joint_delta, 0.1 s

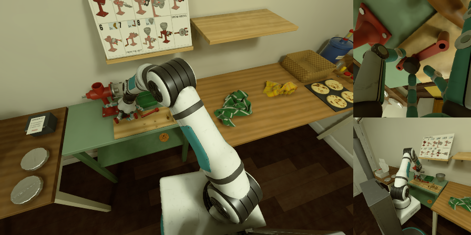R joints -30 45 87 -149 -33 5, 609 403 64, 11 39 -92, -99 0 -12, 48, tips 0 -32 147, 113 -36 129, 19 26 147, -19 26 147, -112 -36 130. Torso joints 712. Base. Head -9 54. Camera 15 177 789, 58 -10 -81, -16 -99 0

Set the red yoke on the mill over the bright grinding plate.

R500499501500500500499t500501500i499500500m499499500r500500500l500500500
